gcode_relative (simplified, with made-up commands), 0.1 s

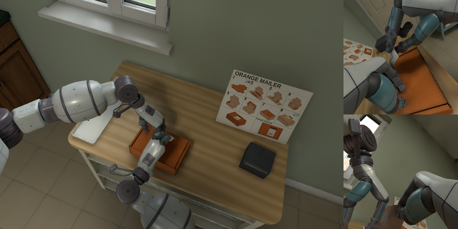R 660 -20 1000, 88 -14 -46, 41 -28 87, 0, tips 22 48 153, 25 63 155, 9 56 79. L 708 63 916, 0 6 -100, -6 100 6, 15, tips 21 -40 154, 30 -75 155, 6 -76 155. Base. Camera 224 -156 1823, 55 15 -82, 34 -94 6

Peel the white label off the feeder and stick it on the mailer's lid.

T2 G91 G1 X0.0 Y0.0 Z0.0 A0.0 B0.0 C0.0 S19.7
